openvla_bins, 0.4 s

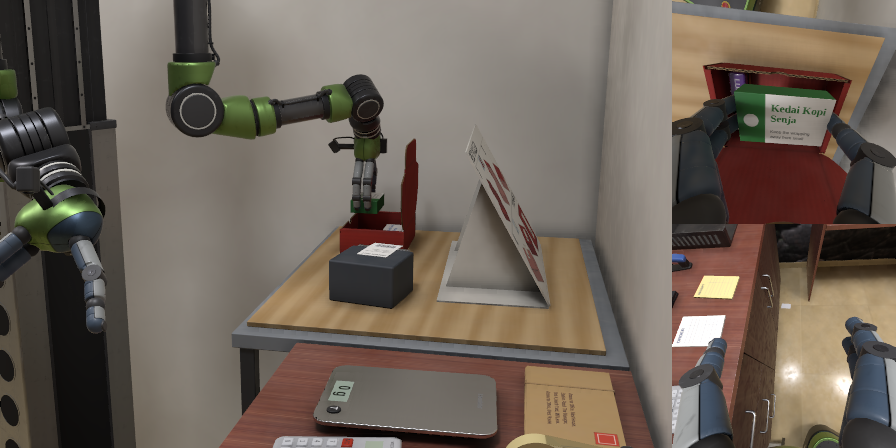R -306 90 794, -10 80 -59, -99 -3 13, 126, tips 0 -75 146, 12 74 147, -12 74 147. L 69 -57 1775, 0 97 23, 22 -22 95, 89, tips 0 53 145, 12 -53 147, -12 -53 147. Base. Camera 468, 0 -97 -23

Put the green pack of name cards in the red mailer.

128 128 128 128 128 128 255 128 128 128 128 128 128 128 128 128 128 139 130 104 129 135 149 128 128 128 128 128 128 128 128 128 128 128 128
